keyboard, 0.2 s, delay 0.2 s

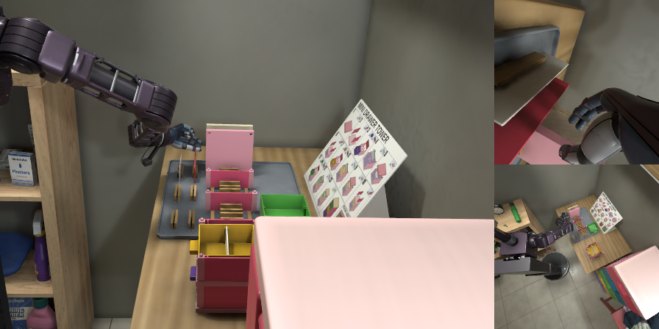R -119 646 1523, 94 34 5, -5 0 100, 28, tips 13 19 104, 20 59 105, 6 59 105, -8 33 55, -18 33 50. Base. Camera 1525, 2 42 91, 100 -5 0

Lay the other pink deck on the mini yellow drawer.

> d12 f4 s1
